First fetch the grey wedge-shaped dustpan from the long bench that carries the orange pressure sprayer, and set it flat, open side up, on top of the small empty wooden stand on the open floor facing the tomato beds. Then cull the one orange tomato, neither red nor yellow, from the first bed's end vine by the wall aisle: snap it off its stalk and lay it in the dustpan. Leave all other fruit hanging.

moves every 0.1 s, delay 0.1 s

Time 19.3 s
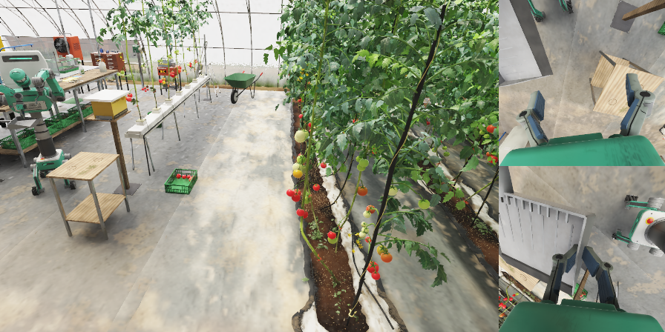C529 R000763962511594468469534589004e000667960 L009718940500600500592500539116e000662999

B564464546
B566464547
B566463547
B565463547
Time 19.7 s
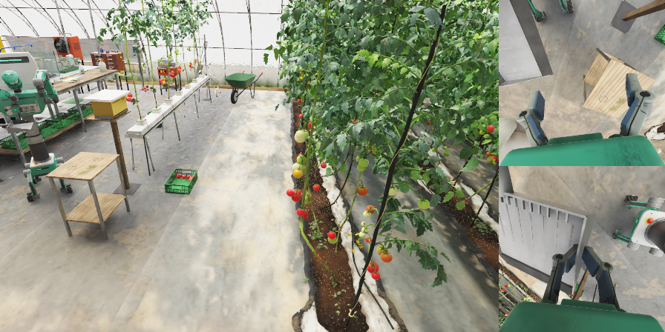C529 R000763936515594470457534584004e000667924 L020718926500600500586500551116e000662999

B564464546
B562466545
B560467543
B558467542
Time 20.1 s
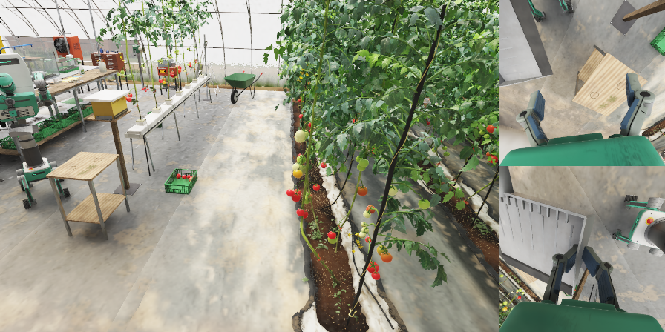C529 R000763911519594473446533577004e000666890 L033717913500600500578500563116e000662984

B555469540
B551471537
B547473534
B543475531
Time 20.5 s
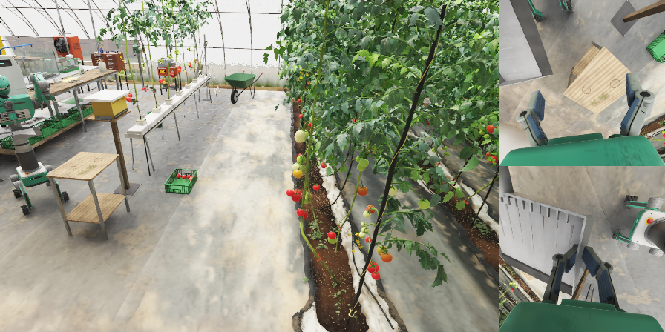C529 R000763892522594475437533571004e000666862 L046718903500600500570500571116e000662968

B538478528
B532481524
B527484519
B521487515
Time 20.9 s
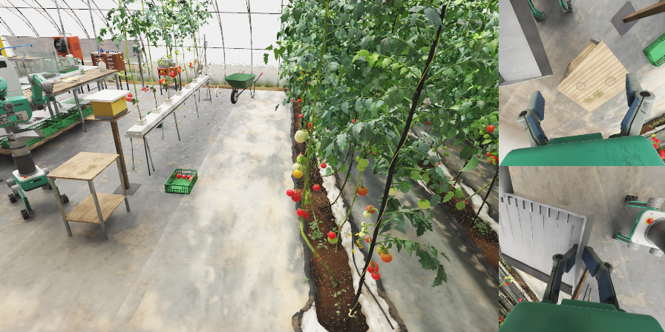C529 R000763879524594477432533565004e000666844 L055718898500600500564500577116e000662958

B515491511
B509495507
hold
hold
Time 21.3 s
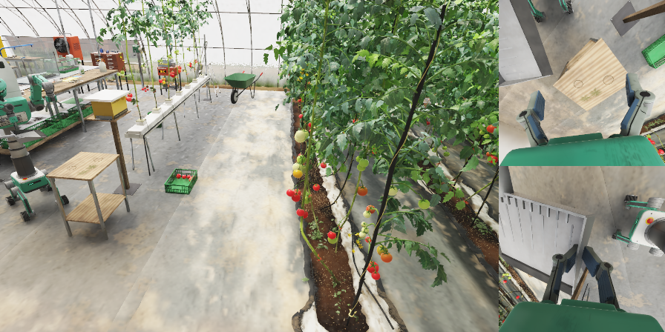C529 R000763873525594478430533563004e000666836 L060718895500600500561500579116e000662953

hold
hold
hold
hold
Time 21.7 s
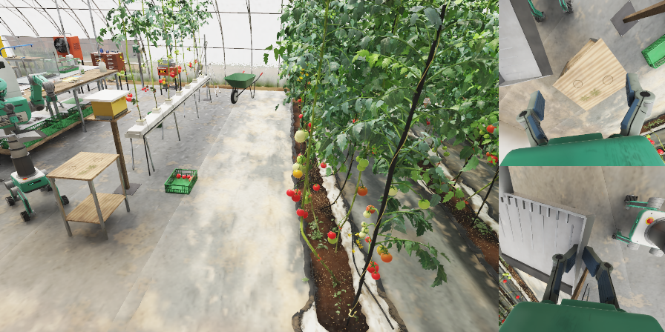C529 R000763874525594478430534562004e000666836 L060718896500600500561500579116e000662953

hold
hold
B501498502
B504494507
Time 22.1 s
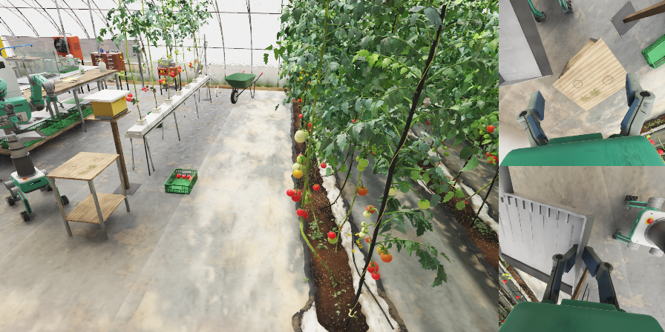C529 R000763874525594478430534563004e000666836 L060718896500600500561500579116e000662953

B509488514
B513481521
B518474528
B522469535
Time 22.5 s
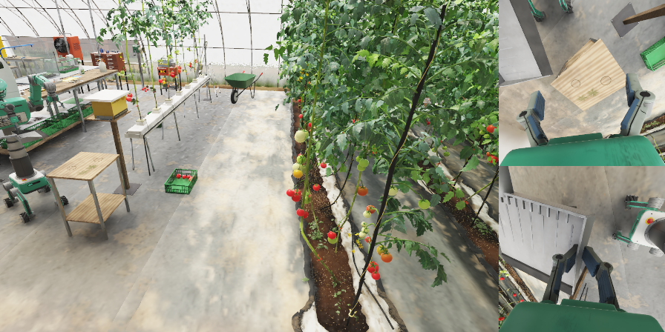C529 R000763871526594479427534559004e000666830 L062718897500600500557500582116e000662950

B526464541
B529459546
B533455551
B536451556
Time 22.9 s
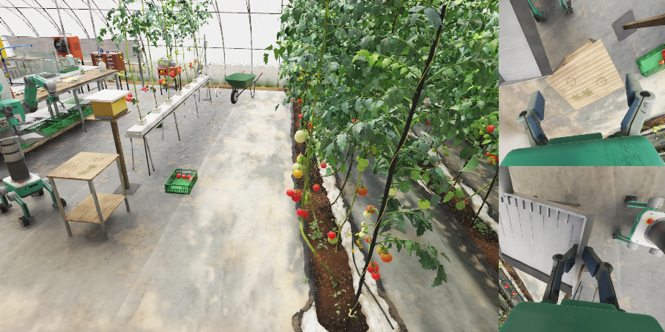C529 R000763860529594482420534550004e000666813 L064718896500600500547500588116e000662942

B539448560
B541446563
B543444566
B544442567
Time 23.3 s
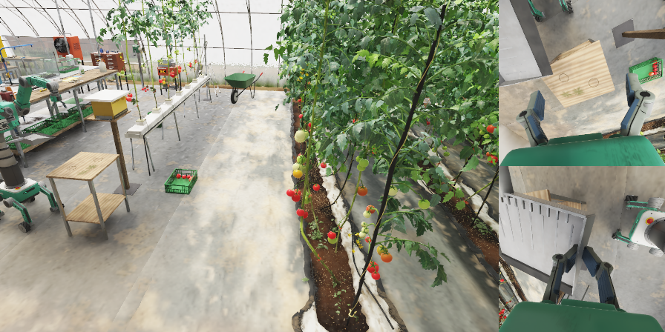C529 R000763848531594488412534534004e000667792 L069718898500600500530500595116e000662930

B545441568
B545441568
B544442568
B543443566
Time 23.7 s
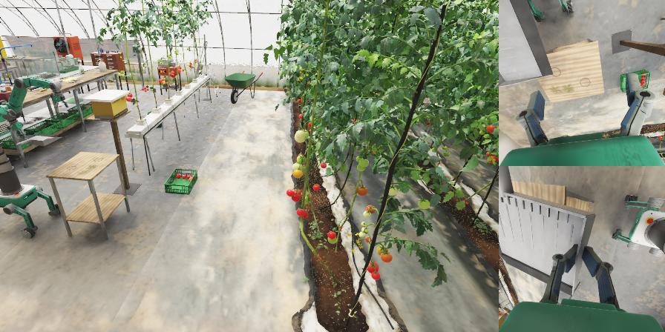C529 R015763837533594494407534516004e000667773 L075718900500600500510500599116e000662916

B541445564
B539447561
B537451557
B534454553
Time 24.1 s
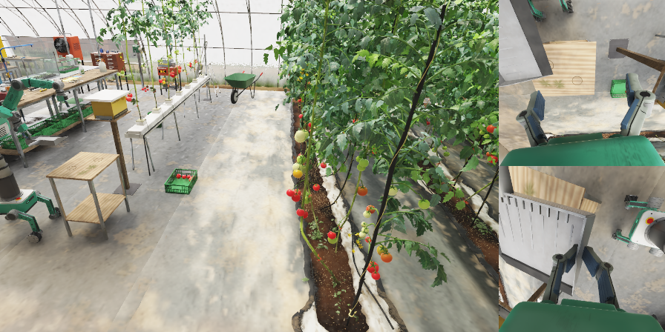C529 R032763830533594501406533499004e006667760 L079718902500600500492500600116e000662903

B531458548
B527463542
B523468536
B518474530
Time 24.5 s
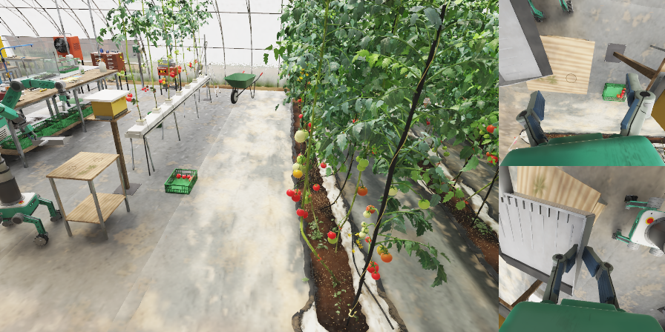C529 R046763827533594505407533486004e031667754 L082718905500600500478500598116e000662894

B514479523
B510486516
B506492509
B502496505
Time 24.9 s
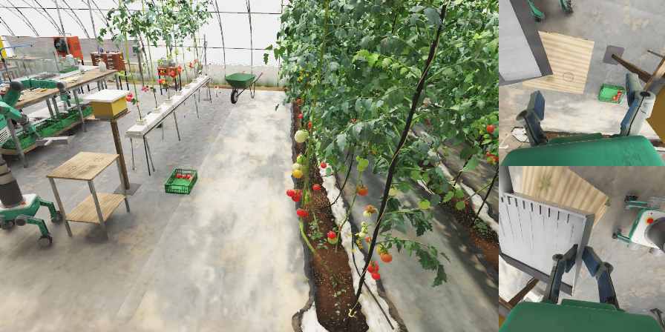C529 R052763826533594507408533480004e043666752 L083718907500600500472500596116e000662890

B499494507
B499487514
B499477523
B500469532
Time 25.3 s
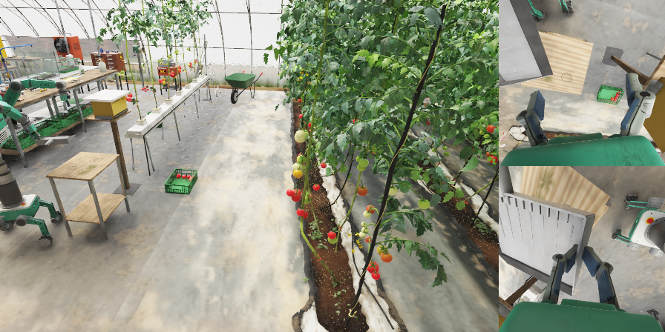C529 R051763828533594508409534477004e046666752 L080718909500600499469501595116e000662888

B500461540
B500455546
B500449553
B501445559
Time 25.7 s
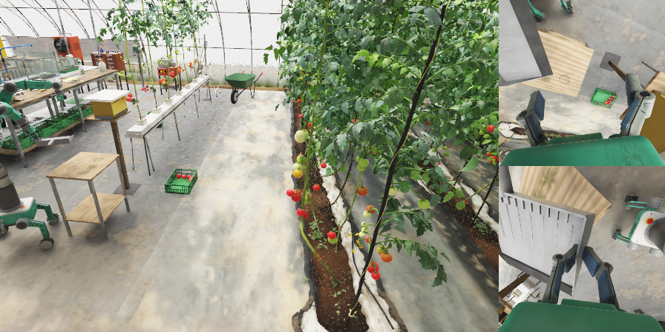C529 R054763821531594512412534466004e056666745 L073718905500600500458500591116e000662875

B501440565
B502436569
B502432573
B502430575
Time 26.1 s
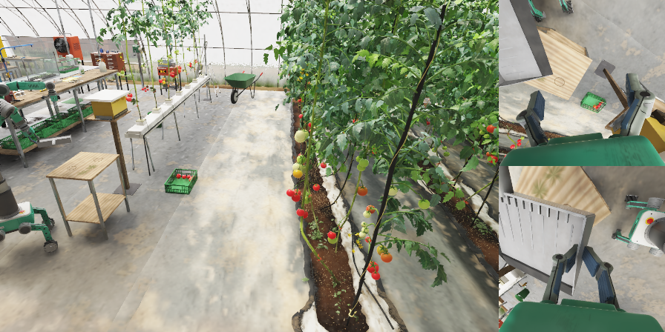C529 R057763814528594518420534450004e074666741 L060718901500600500441500581116e000662857

B502427577
B502426578
B502426578
B503428577
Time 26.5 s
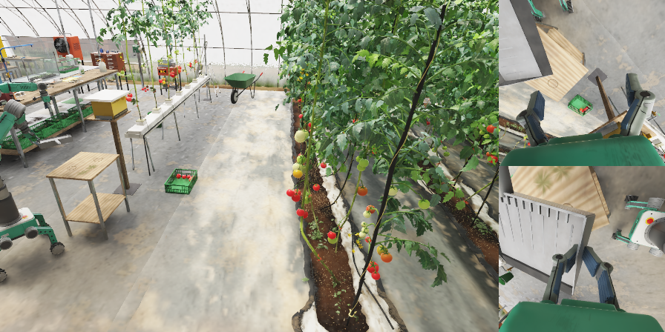C529 R064763807524594524434534433004e096666740 L046718891500600500424500565116e000662834

B503430575
B502433571
B501436568
B501440563
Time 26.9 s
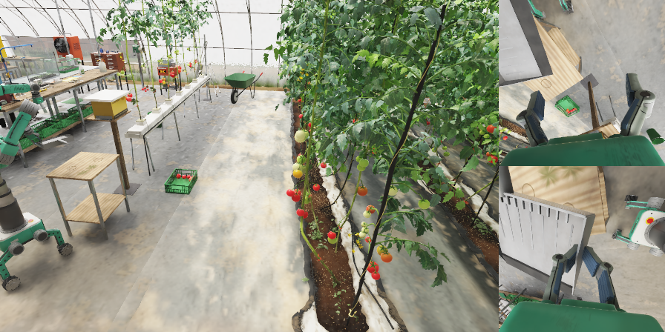C529 R072763802518594528449533420004e117667743 L036718881500600500412500548116e000662811

B501445558
B501451552
B500458545
B500465537
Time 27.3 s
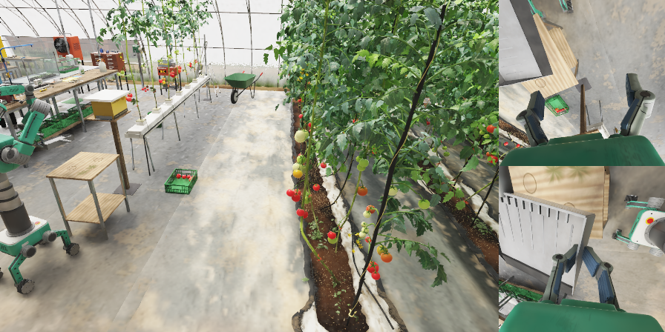C529 R078763799513594531463534413004e133667750 L031717871500600500405500532116e000662794

B500472530
B500480522
B499488513
B499495505
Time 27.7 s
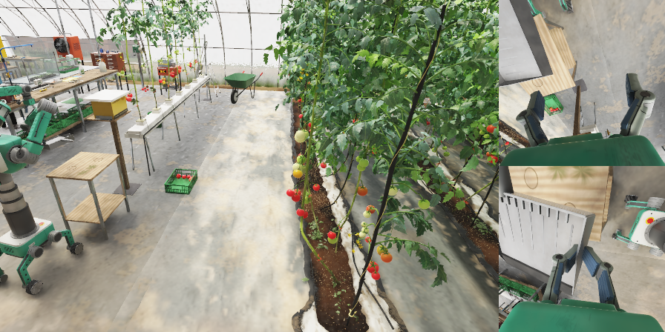C529 R082763798510594532470533411004e141667754 L028717866500600500403500525116e000662785

hold
hold
hold
hold
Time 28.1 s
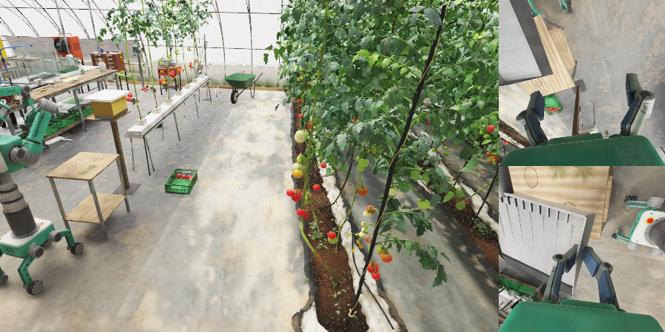C529 R081763798510594532471534410004e141667754 L027718866500600500403500524116e001662784

hold
hold
hold
hold
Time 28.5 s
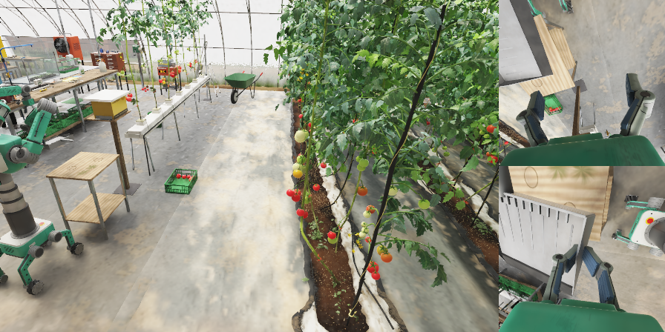C529 R081763798510594532471534410004e142666754 L027718866500600500403500524116e001662784

R501499499
R504502501
R508508505501498500500
R514517512501497500500
R521526518501496500500
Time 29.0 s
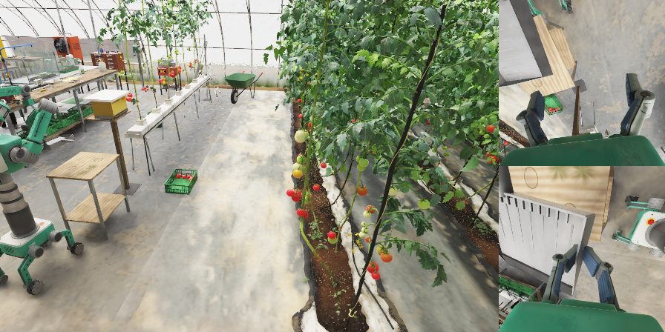C529 R083765799510594532472533410004e143667755 L027718866500600500403500524116e001662784

R526533522501495500500e516523518
R529536524502494500500e518527519
R530537525502495500500
R529537525502495500500
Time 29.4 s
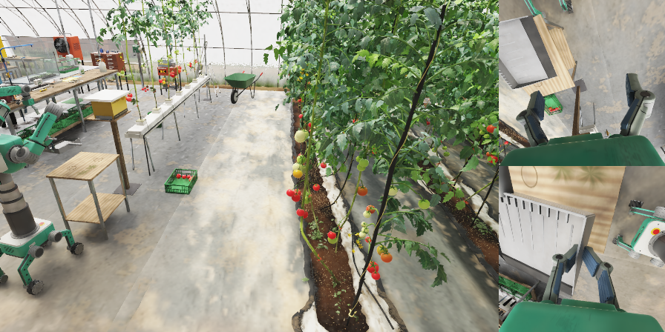C529 R092779809507594532479533408004e149676762 L027718866500600500403500524116e001662784

R528538525501494499500
R528539524501494499500e515533516
R524542520502496500500
R518544515502497500500
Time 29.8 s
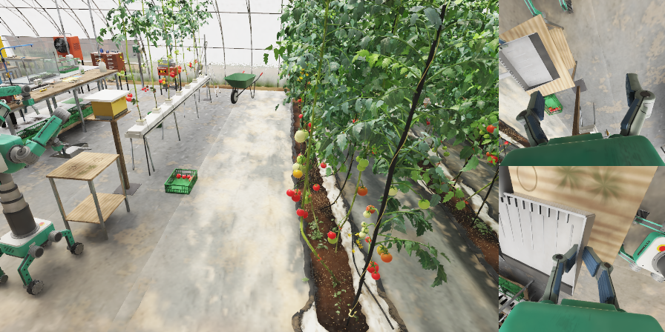C529 R104796820505595532487533406004e155688768 L027718866500600500403500524116e001662784

R510546508e499536519
R504546503e497537518
R500539500e496533515
R499530500
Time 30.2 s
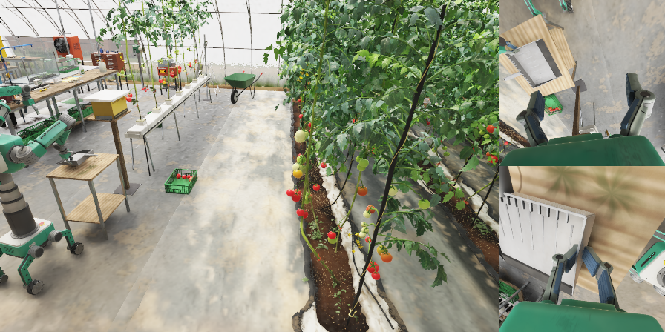C529 R110817824504594533489533406004e156703776 L028718866500600500403500524116e001662784

R499520500
R499514499
R499509499
R500506499
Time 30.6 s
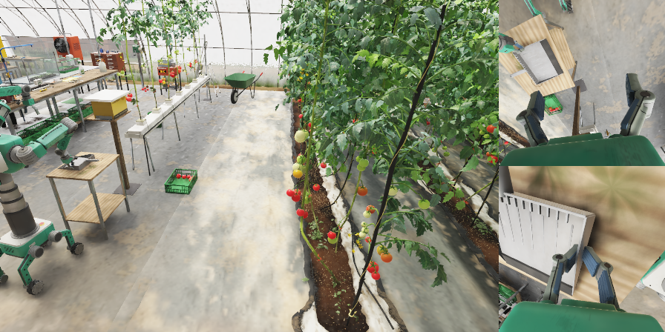C529 R110828824504594533490533406004e154711779 L028718866500600500403500524116e001662784

R500502499
hold
hold
R500498499501500500500
hold
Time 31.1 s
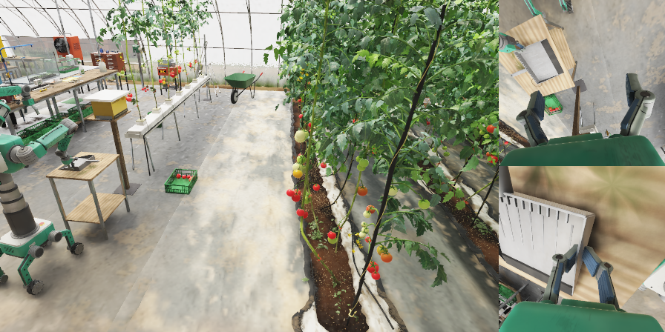C529 R109829825504594533490534406004e154712780 L027718866500600500403500524116e001662784

hold
hold
R500499499500500500524
hold
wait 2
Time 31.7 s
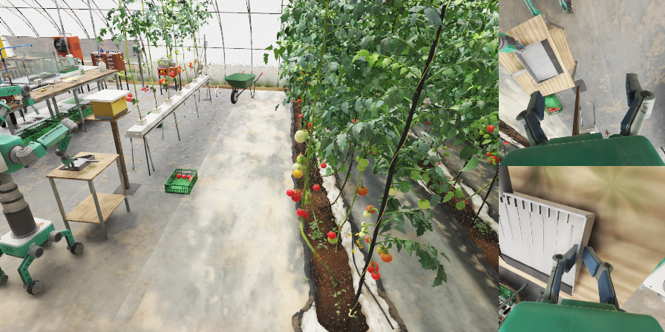C529 R109829825504594533490533406004e154712779 L027718866500600500403500524116e001662784

hold
hold
hold
hold
R500497498500500500503
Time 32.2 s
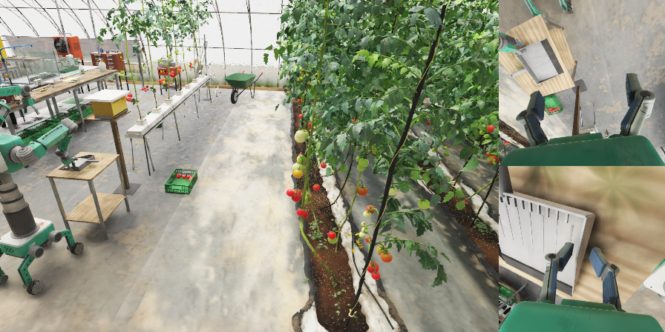C529 R109829825504594533490534406030e154712780 L027718866500600500403500524116e001662784

R500492496
R500484493500500500508
R499471490
R498459488500500500505
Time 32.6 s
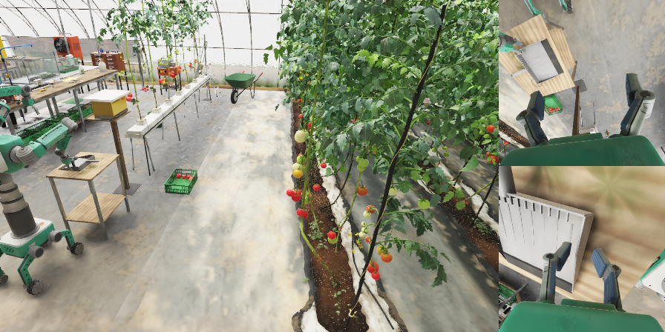C529 R109827823504594533490533406041e154710779 L028718866500600500403500524116e001662784

R498450488e508463482
R499446490e510463478
R501444495500500501500e510464476
R504446498501502503500e514469474
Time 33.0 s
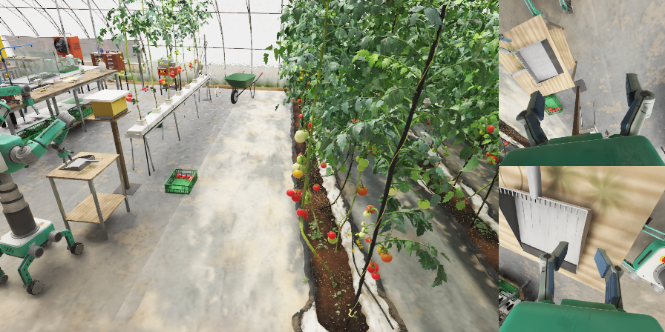C529 R109807819504594534490534406046e157694771 L027718866500600500403500524116e001662784

R511450498502505507500e525477470
R518460497504508511506e535487468
R522473498505509513500e538497470
R523484497505510514510e538505473
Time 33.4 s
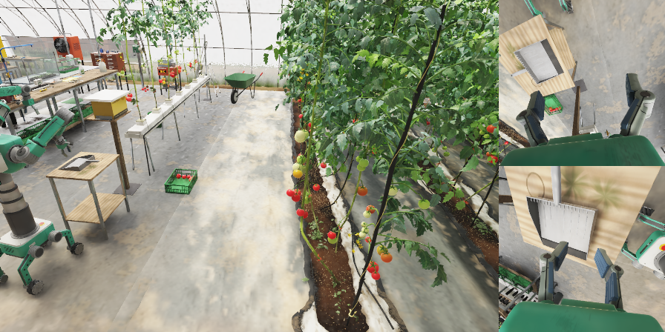C529 R113787818497593537480536409046e167683758 L027718866500600500403500524116e001662784

R523489497505511514500e537511474
R522491497506511514503
R522493497506510514500
R522492497506510515503
